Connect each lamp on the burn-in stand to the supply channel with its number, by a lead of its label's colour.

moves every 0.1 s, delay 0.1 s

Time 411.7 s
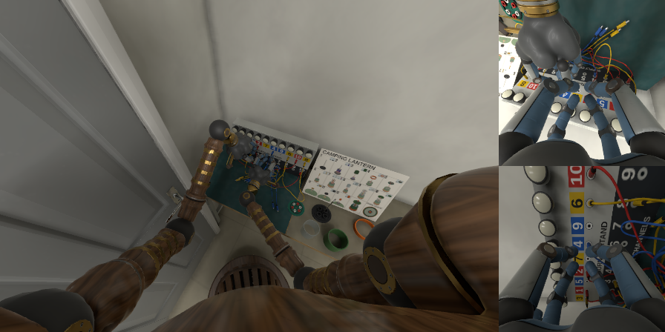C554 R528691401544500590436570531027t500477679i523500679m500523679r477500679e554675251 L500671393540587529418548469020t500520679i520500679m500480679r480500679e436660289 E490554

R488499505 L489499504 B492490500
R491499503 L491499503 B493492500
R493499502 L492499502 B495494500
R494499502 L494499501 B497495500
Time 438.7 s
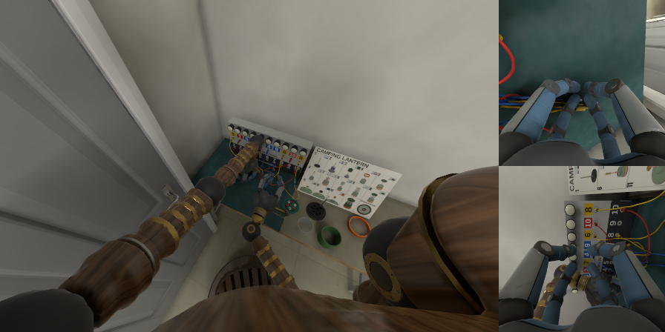C554 R534681360543500590436571530035t500473679i528500679m500528679r472500679e562666211 L490729390470593477493474404018t500519679i519500679m500482678r481500679e466632317 E490554

L499500499
Lt500499500i499500500r501500500
Lt500495500i495500500m500502501r505500500
hold
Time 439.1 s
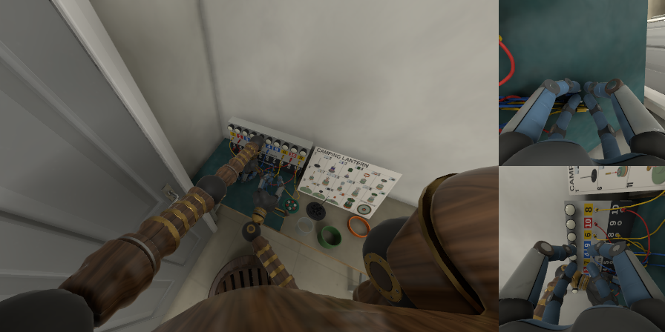C554 R534681360543500590436571530035t500473679i528500679m500528679r472500679e562666211 L490729390470593476493473404015t500518679i518500679m500483678r481500679e467631318 E490554

Lt500495500i494500500m500503501r505500500
Lt500495500i494499500m501504501r506500500
Lt500495500i493499499m501505500r506500500
Lt500494499i492499498m501506499r506500499
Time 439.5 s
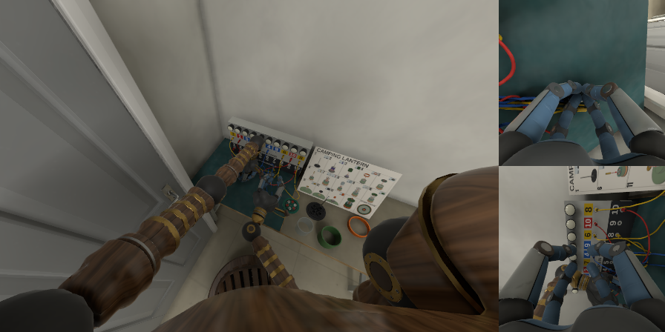C554 R534681360543500590436571530035t500473679i528500679m500528679r472500679e562666211 L490729390471593476493473404007t500512680i514501681m498486680r487500680e467631318 E490554

Lt500494499i492499498m502508499r507500499
Lt500497498i494499497m502505497r505500497
Lt500493497i490499495m502509495r510500495
Li489499495m502510495
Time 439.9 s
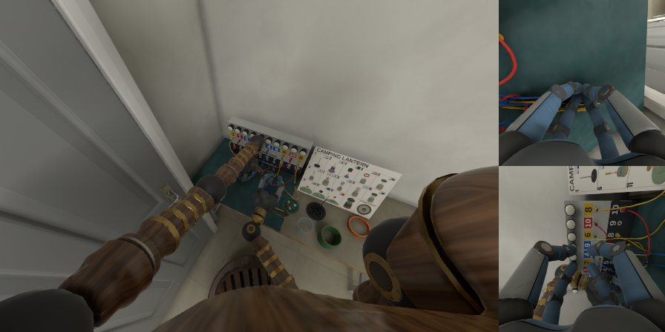C554 R534681360543500590436571530035t500473679i528500679m500528679r472500679e562666211 L490729390471593476493473404005t500511680i513501681m498487681r488500681e467631318 E490554

Lt500493497i489499495
hold
hold
Li490498494m502509495
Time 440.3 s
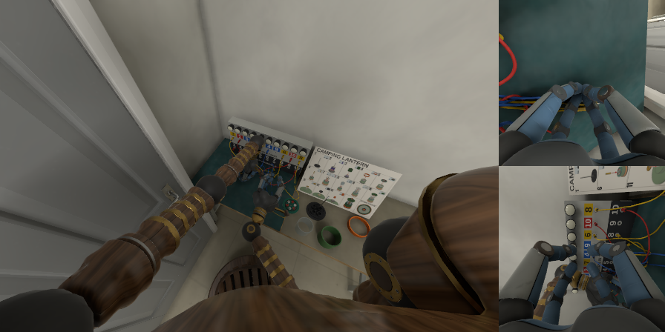C554 R534681360543500590436571530035t500473679i528500679m500528679r472500679e562666211 L490729390471593476493473404004t500510681i512501682m498487681r489500681e467631318 E490554

L499499499
Lt500494496i491498495
Lr509500495
hold
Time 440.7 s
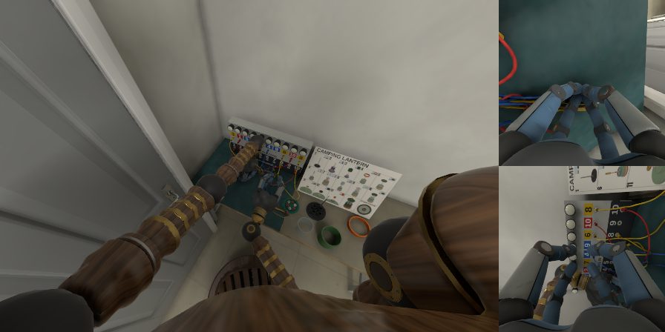C554 R534681360543500590436571530035t500473679i528500679m500528679r472500679e562666211 L490728390471593476493473404004t500510680i512501681m498487681r489499681e468630318 E490554

Lm503509495r508500496
Lt500496497i492498495m503508495r507499496
L498501497t500501498i498498497m503503497r501499497
L497501497t500506499i504498498m503497498r495499498
